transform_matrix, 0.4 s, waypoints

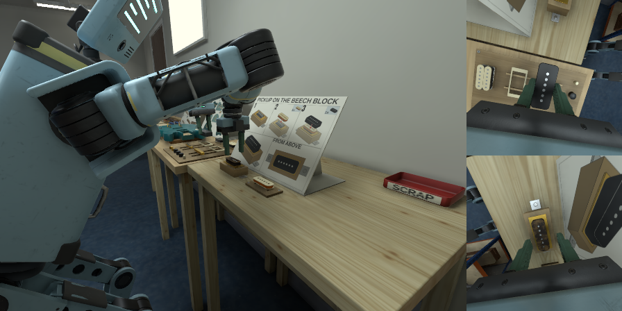R 506 -148 81, 1 -1 -100, 99 -14 1, 50. L 539 97 119, -4 -25 -97, -99 16 0, 35. Base. Camera 17 -741 285, 61 74 -28, 77 -64 -3
right matrix: 0.142 0.990 0.013 0.506 0.990 -0.142 -0.006 -0.148 -0.004 0.014 -1.000 0.081; gripper: 0.050
left matrix: -0.154 -0.987 -0.041 0.539 -0.956 0.159 -0.246 0.097 0.249 0.002 -0.968 0.119; gripper: 0.035
base: 0.000 0.000 0.000

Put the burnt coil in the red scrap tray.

right matrix: 0.159 0.987 0.015 0.498 0.987 -0.159 -0.004 -0.148 -0.002 0.016 -1.000 0.050
left matrix: -0.156 -0.987 -0.041 0.538 -0.956 0.162 -0.245 0.098 0.248 0.000 -0.969 0.119; gripper: 0.000
